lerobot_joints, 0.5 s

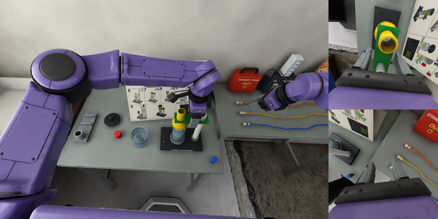R joints 132 79 43 108 87 65 -39, 526 -346 204, 35 31 -88, 68 -73 2, 48. L joints 109 0 72 83 85 91 140, 449 -91 206, 0 0 -100, 100 1 0, 64. Torso joints 762. Base. Head 3 53. Camera 124 3 689, 59 3 -80, 5 -100 0
{"right_j1.pos": 132.1, "right_j2.pos": 78.9, "right_j3.pos": 42.5, "right_j4.pos": 108.1, "right_j5.pos": 86.6, "right_j6.pos": 64.7, "right_j7.pos": -38.8, "right_grip.pos": 51, "left_j1.pos": 109.0, "left_j2.pos": 0.5, "left_j3.pos": 72.4, "left_j4.pos": 82.7, "left_j5.pos": 84.9, "left_j6.pos": 91.0, "left_j7.pos": 140.1, "left_grip.pos": 68, "t1.pos": 762.2, "forward.pos": 0.0, "left.pos": 0.0, "turn_left.pos": 0.0, "pan.pos": 3.0, "tilt.pos": 53.5}

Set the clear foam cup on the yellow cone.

{"right_j1.pos": 132.1, "right_j2.pos": 78.9, "right_j3.pos": 42.5, "right_j4.pos": 108.1, "right_j5.pos": 86.5, "right_j6.pos": 64.7, "right_j7.pos": -38.7, "right_grip.pos": 51, "left_j1.pos": 116.5, "left_j2.pos": 5.4, "left_j3.pos": 75.0, "left_j4.pos": 85.4, "left_j5.pos": 87.3, "left_j6.pos": 97.9, "left_j7.pos": 134.2, "left_grip.pos": 79, "t1.pos": 762.2, "forward.pos": 0.1, "left.pos": 0.0, "turn_left.pos": 0.0, "pan.pos": 3.0, "tilt.pos": 53.5}
